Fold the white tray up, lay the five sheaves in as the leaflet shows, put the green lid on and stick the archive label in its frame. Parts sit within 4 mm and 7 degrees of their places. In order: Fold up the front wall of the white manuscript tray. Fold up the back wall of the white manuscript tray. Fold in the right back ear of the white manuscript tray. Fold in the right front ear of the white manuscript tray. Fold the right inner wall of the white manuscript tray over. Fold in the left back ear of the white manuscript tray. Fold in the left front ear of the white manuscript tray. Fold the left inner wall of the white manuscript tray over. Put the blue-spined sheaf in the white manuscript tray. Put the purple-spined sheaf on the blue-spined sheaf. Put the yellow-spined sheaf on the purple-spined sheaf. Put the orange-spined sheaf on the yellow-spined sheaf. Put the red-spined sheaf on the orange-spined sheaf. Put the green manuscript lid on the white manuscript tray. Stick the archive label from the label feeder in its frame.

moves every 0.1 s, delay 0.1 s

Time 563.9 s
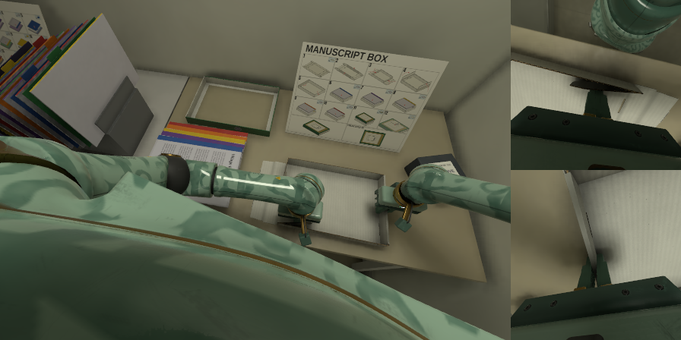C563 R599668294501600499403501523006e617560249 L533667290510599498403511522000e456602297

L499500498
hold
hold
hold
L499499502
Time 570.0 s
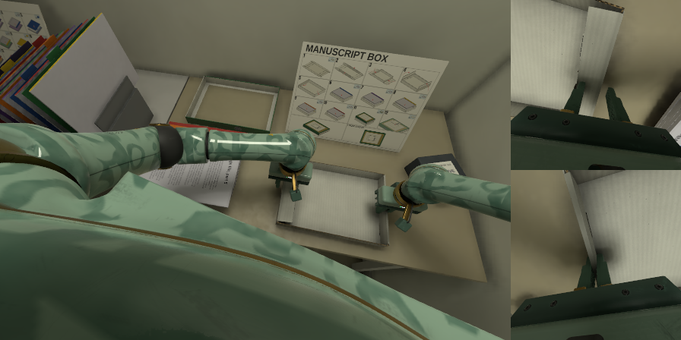C563 R599668294501600499403501523006e617560249 L524659315501600500402501522039e453593310

L501514499
L501518499500500501497
L501518499
L498522500500500502496
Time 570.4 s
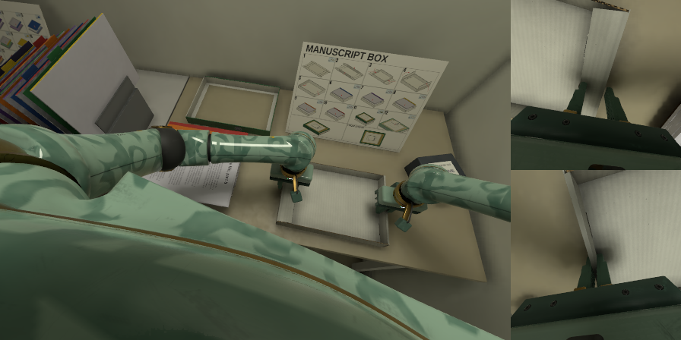C563 R599668295501600499403501523006e617560250 L526661315502600501403502522034e454594309

L497526500
R501500501 L501501501500500500500
hold
hold
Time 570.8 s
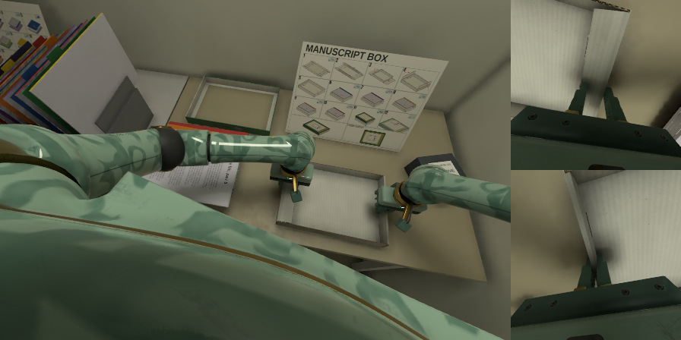C563 R599668294501600499403501523006e617560249 L526660315503600500403503522031e453594309

R499499500 L499501500
hold
L499501500500500501500
L496501500500500502500
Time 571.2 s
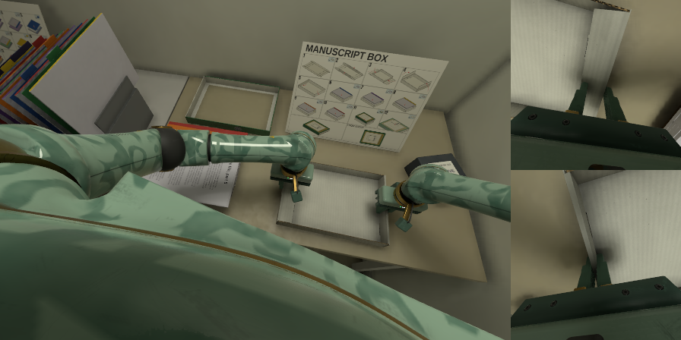C563 R599668295501600499403501523006e617560249 L526661315503600500403503522030e454594309

L493501500500499503506
L489501501
L489501501
L493504501
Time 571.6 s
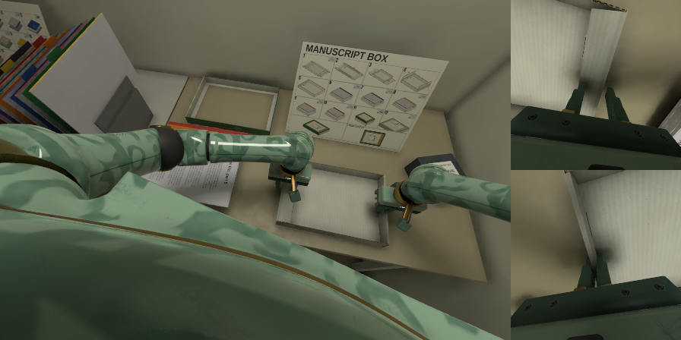C563 R599668295501600499403501523006e617560249 L524661315500600500402500522037e453594309

L499507500
L504508499
L507509498500500501497
L505509498
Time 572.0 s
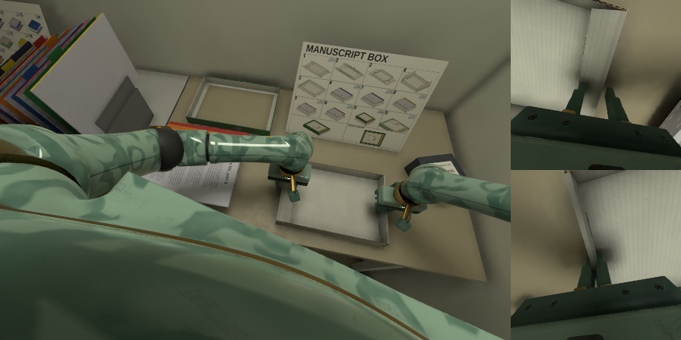C563 R599668295501600499403501523006e617560249 L525661316501600500402501522036e453594309

L500508499500500502500
hold
hold
hold
hold
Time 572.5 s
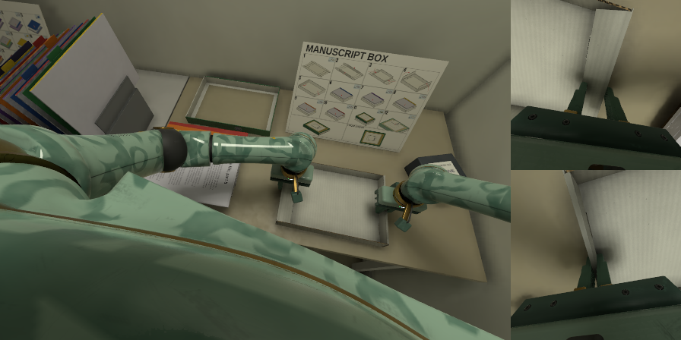C563 R599669295501600500403501523006e617560249 L526662315501600500402501522033e455594309

L497501500
L495495500500500501505
L495490500500500501500
L495488500
L497492501
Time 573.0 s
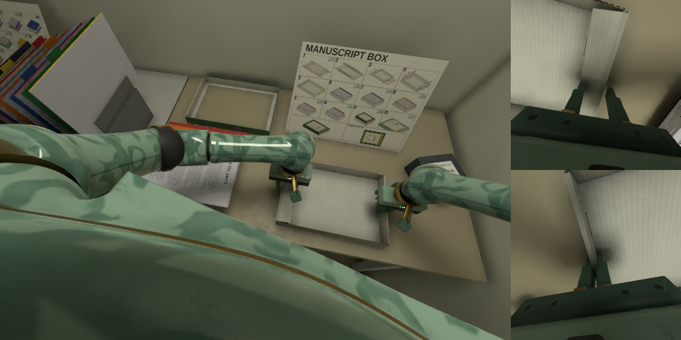C563 R599668294501600500403501523006e617560249 L524660315500600500402500522038e453594309

hold
L500504500
L500508500
L500510499
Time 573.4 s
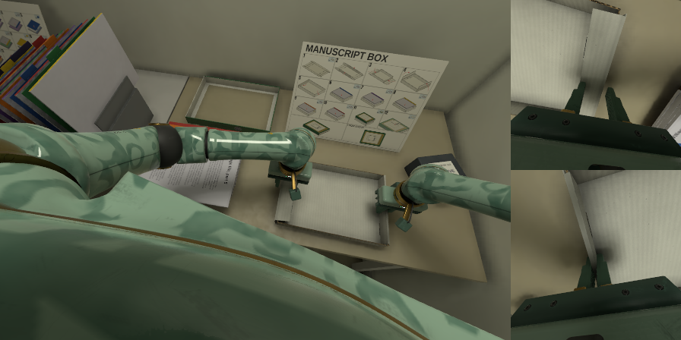C563 R599668295501600500403501523006e617560249 L524658315500600500402500522038e452593310

L499510500500500500497
L499511500
L497512500
L498509500
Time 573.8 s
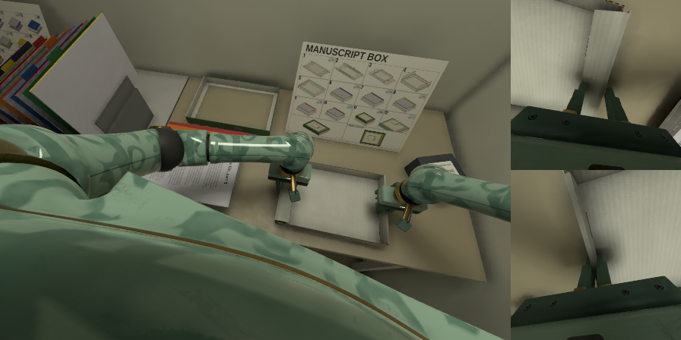C563 R599668295501600499403501523006e617560249 L524661316500600500402500522035e453594309

L498506500
hold
L499501500500500501497
hold
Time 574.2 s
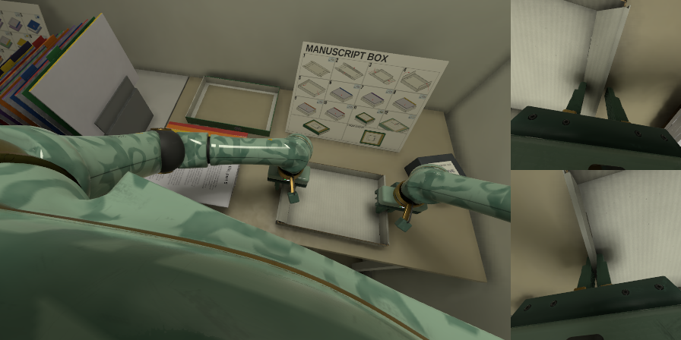C563 R599668295501600499403501523006e617560249 L524664315500600500402500522035e453595308

hold
hold
hold
L499505500
L499509500500500500496
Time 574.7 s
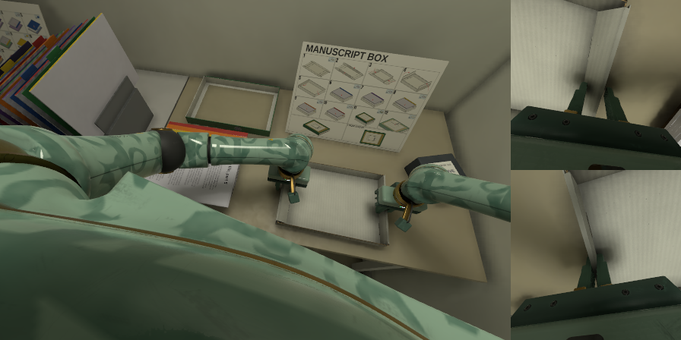C563 R599668295501600500403501523006e617560249 L524664315500600500402500522032e453595308

L500510499
L501509499500500500497
L502509499
L501509499
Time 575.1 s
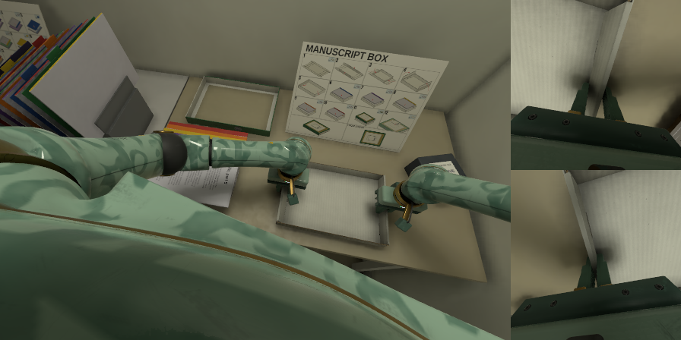C563 R599668295501600499403501523006e617560249 L524667315500600500402500522026e454595307

hold
L500504500
hold
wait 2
L498499500
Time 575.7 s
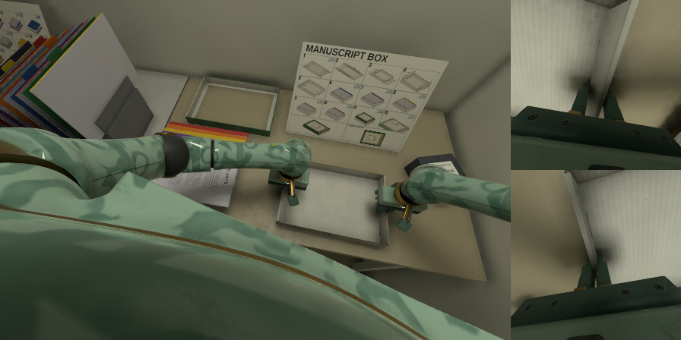C563 R599668295501600499403501523006e617560249 L525669315500600500402500522025e455596306

L496495500500500501489
L496495501
L495497501
L496499501501499500495
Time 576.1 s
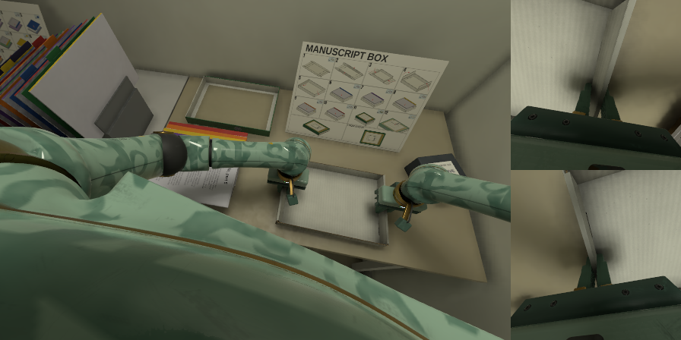C563 R599668295500600500403500523006e617560249 L524668315500600500403500522017e454595306

hold
L498500500500500501500
L498500500500500501493
L498500500500500501493
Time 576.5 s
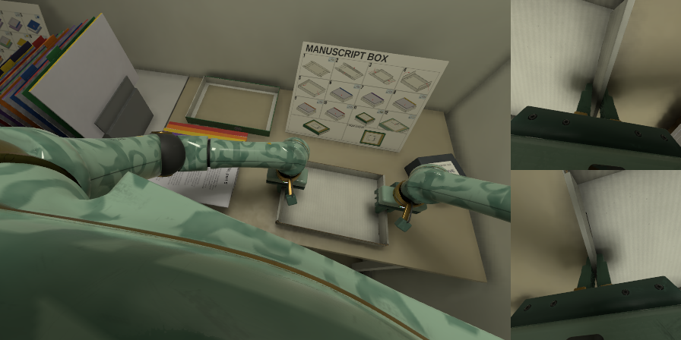C563 R599668295500600499403501523006e617560249 L523668315501600500402501522012e453596307

hold
L500499500
hold
hold
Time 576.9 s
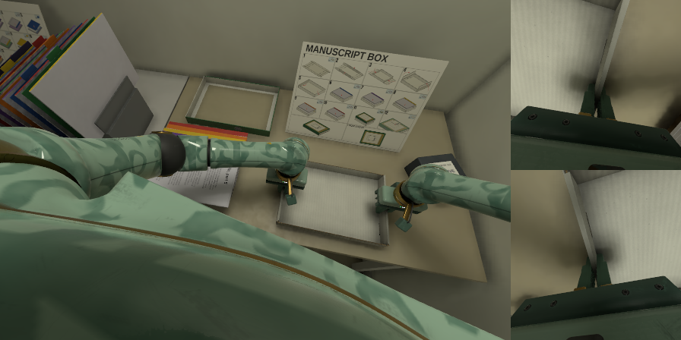C563 R599668295501600499403501523006e617560249 L523668316500600500402500522006e453596307

hold
hold
hold
hold
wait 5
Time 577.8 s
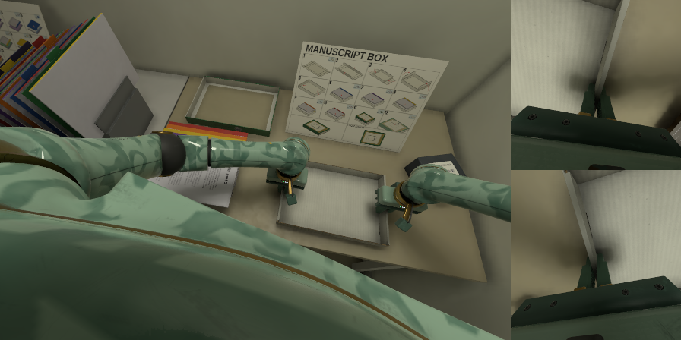C563 R599668295501600499403501523006e617560249 L523668316500600500402500522006e453595307

hold
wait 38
R500503499500500499507 L500502500500500500497
R500507499 L500505500
R500509500 L500507499
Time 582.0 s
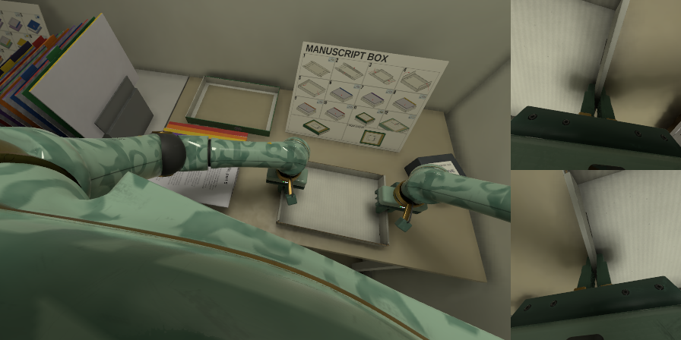C563 R599669294501600499403501523006e617560249 L523668316499600500402499522006e453596307

R500510500500500500507 L500507499500499500507
R500513500 L500510499
R500516500 L500512499
L500513499500500500500
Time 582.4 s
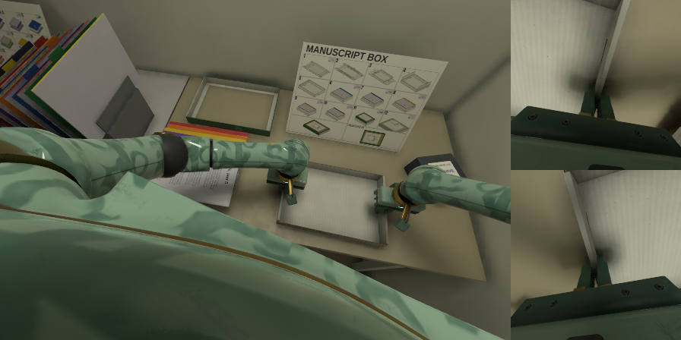C563 R600670295501600500403501523006e617562250 L524669317500600500402500522006e455596307

hold
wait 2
R500516500
hold
hold
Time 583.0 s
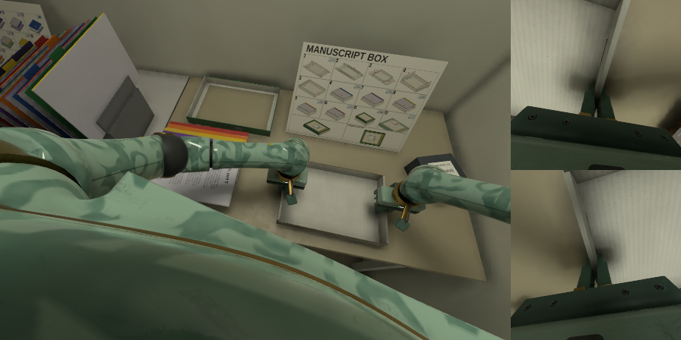C563 R600670296501600500403501523006e617562251 L524669317500600501402500522006e455596307

R500508500499500500490 L500507499500500500490
R500502500 L499502499
R500500500 L499501499
hold
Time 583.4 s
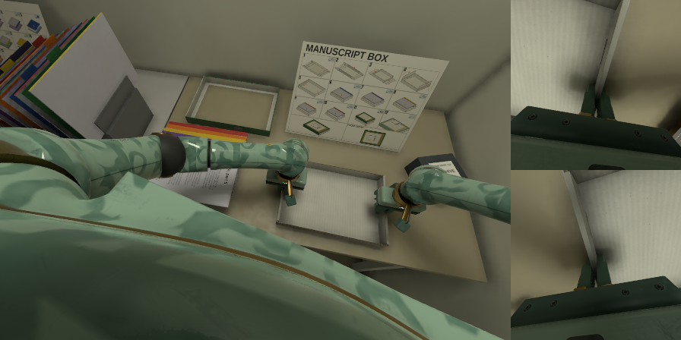C563 R599669294501600499403501523006e617561249 L523669315500600500402500522006e453596306

hold
hold
hold
hold
L500500500500500501511
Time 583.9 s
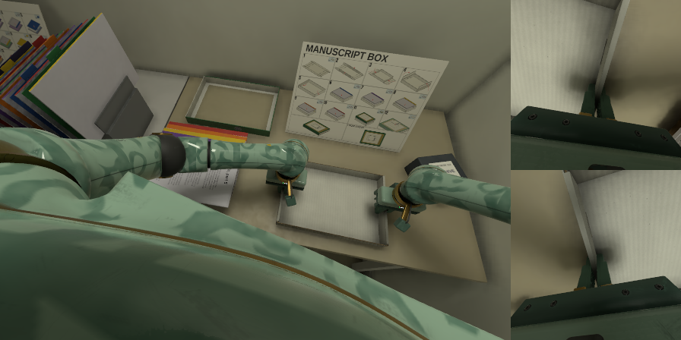C563 R599670295501600499403501523006e617561249 L523669316500600501403500522006e453596306

L500499500
L501498499
L500496500500500500515
L499486500
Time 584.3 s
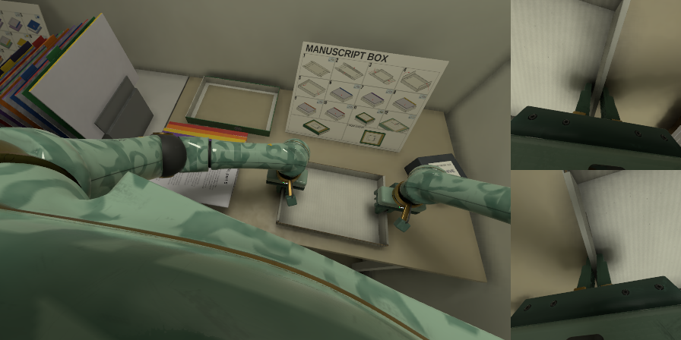C563 R599670295501600499403501523006e616561249 L523668315499600500403499522030e453596306

L499476500
L500471500
L500472501
L500483500
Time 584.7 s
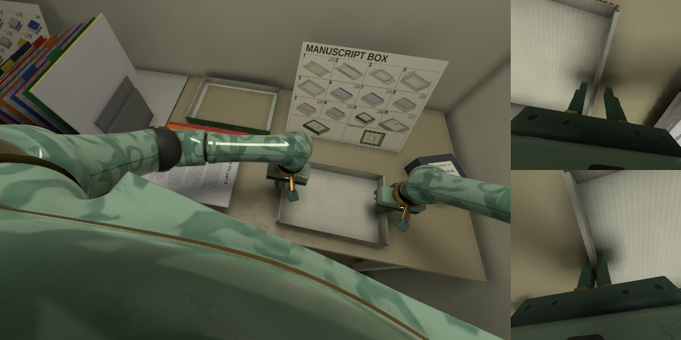C563 R599670295501600499403501523006e617561249 L523658316500600501403500522032e452594309

hold
hold
L500499500
hold
hold
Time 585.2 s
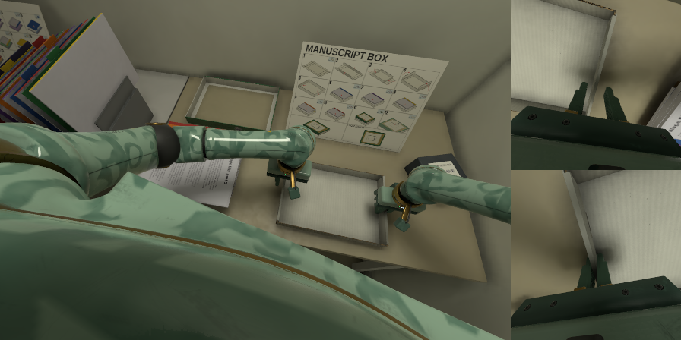C563 R599670295501600499403501523006e617561249 L523655316500600500402499522032e451593310

hold
R500494499 L498484500500502497500
R500488499 L496466501501504494500
R500485500 L493452504501505491500
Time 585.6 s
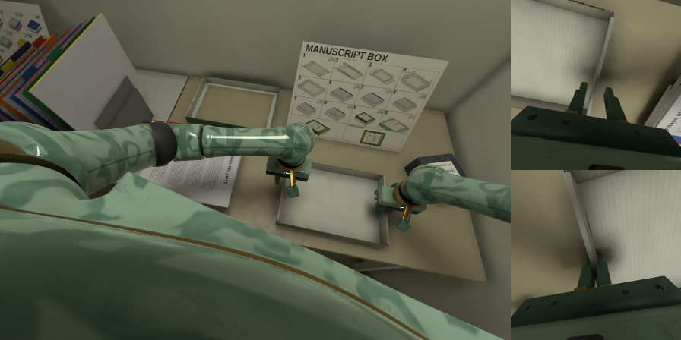C563 R599668294501600499403501523006e617561249 L522651316502600501403502524032e450592311

R498484500500501500500 L490448505501506490500
R489479503500504500500 L486445506501508489500
R477477506500508500500 L483448507502508490500
R461487509500511500500e489493519 L479458508501505493500
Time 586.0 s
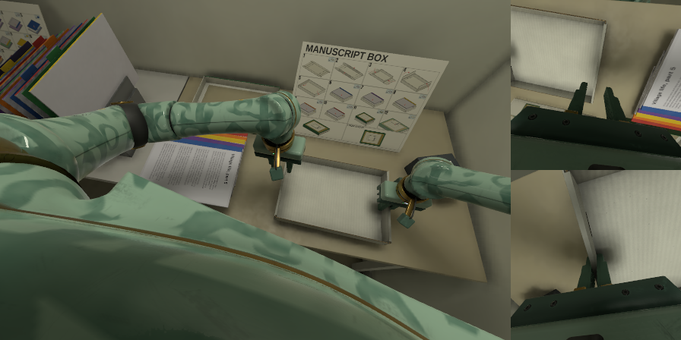C563 R596660295502600499404502527006e619556249 L518629318518598502407516534032e438586317

R451502511500512501500e479504526 L477471507
R457516510500511501500 L484484505
R471525507500509501500
R486525503
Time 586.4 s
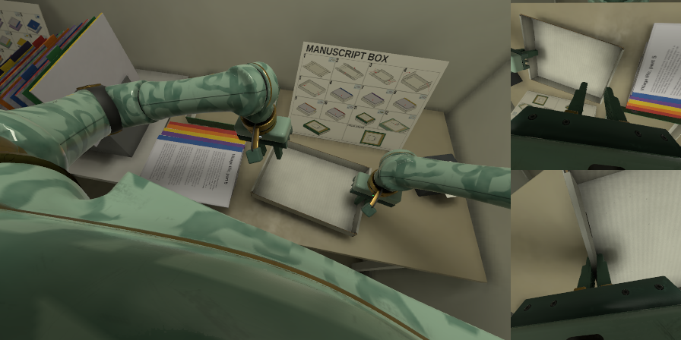C563 R579663299502600498410502543006e612557258 L511618320522597502409520536032e428579320

R495519500
R499510500
hold
R500501499500500500500
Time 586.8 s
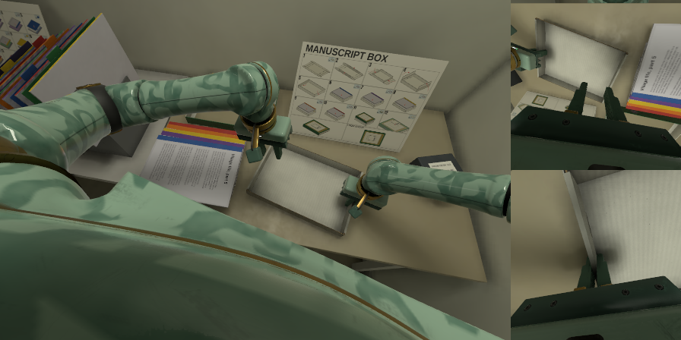C563 R576670300501600499411501545006e607563259 L511618321522598501409520536032e428578321

hold
hold
R501500499500500499511
R501499499
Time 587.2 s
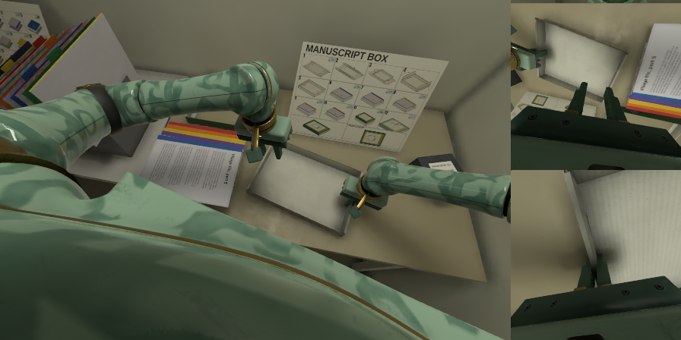C563 R576670300500600499411501545007e607564259 L511618321522598501409520536032e428578321

R500498500
R500495500500500500515
R500485500
R500475500
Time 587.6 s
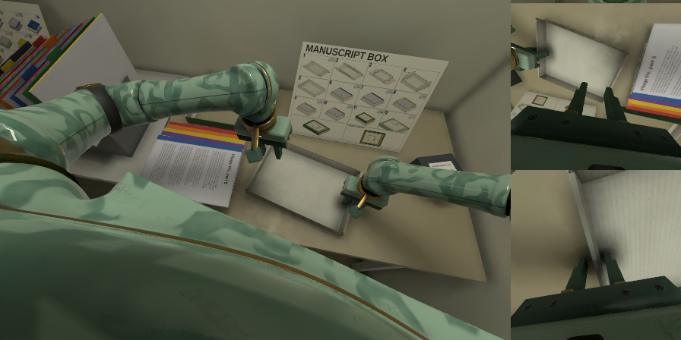C563 R577668300501600499411501545032e607563259 L511618321522598501409520536032e428578321

R500471500
R499472500
R500483499
R500493499
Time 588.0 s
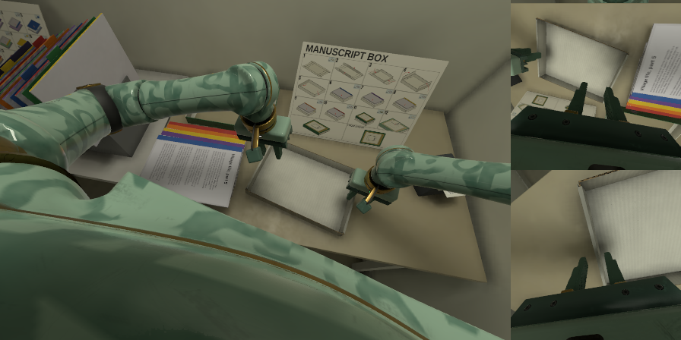C563 R576657300501600500411501545032e612555258 L511618321522598501409520536032e428578321

hold
R500500500
hold
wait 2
B498498499
